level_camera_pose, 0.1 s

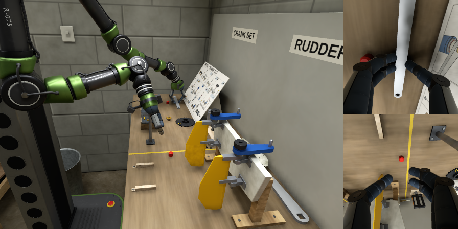R -35 391 697, 32 94 12, -21 -5 98, 30, tips 0 -24 145, 12 23 147, -12 23 147. L 50 523 1303, 0 100 0, 99 0 12, 14, tips 0 16 144, 12 -15 146, -12 -15 146. Base. Camera 539, 1 43 90, 100 -3 0
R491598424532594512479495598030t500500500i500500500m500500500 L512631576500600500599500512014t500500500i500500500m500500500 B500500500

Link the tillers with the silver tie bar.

R492600424532594513477495597030t500499500m500501500 L512629576500600500599500512000t500476489i500520492m500518492
